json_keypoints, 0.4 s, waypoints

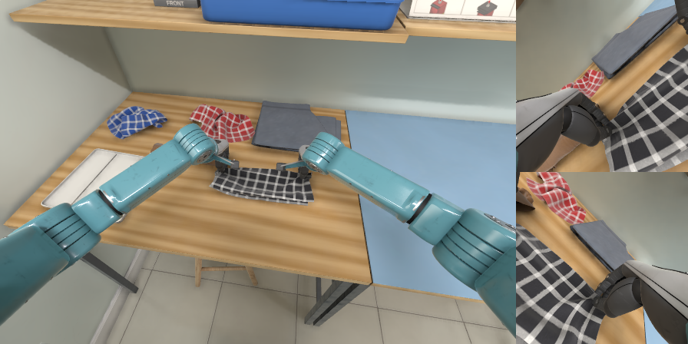R 622 -53 806, 2 -1 -100, 100 3 2, 0, tips 16 43 122, 21 57 125, 5 55 124. L 610 190 807, 2 1 -100, -100 -2 -3, 0, tips 16 -41 123, 20 -56 125, 4 -55 124. Base. Head 9 49. Camera 156 12 1332, 65 10 -75, 15 -99 0
{"right": {"points": [620.2, -52.0, 925.6, 612.4, -53.0, 805.5, 632.4, -52.4, 805.8], "thumb": [16.3, 43.1, 122.5], "index": [21.3, 56.6, 125.0], "middle": [4.6, 55.1, 124.1]}, "left": {"points": [607.5, 188.9, 926.9, 600.5, 189.5, 806.7, 620.4, 190.0, 807.2], "thumb": [15.8, -40.7, 123.3], "index": [19.9, -55.9, 125.0], "middle": [4.0, -54.9, 124.2]}, "base": [0.0, 0.0, 0.000], "head": [0.151, 0.851]}

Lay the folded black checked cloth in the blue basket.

{"right": {"points": [619.0, -52.3, 925.6, 596.4, -53.3, 804.9, 648.4, -52.2, 806.4], "thumb": [15.5, 23.4, 124.8], "index": [21.0, 70.3, 124.7], "middle": [4.6, 70.1, 124.9]}, "left": {"points": [606.2, 188.8, 926.7, 600.4, 189.6, 806.5, 620.3, 190.1, 807.1], "thumb": [17.9, -60.2, 115.0], "index": [19.6, -41.7, 118.9], "middle": [4.1, -50.5, 122.0]}, "base": [0.0, -0.1, 0.000]}
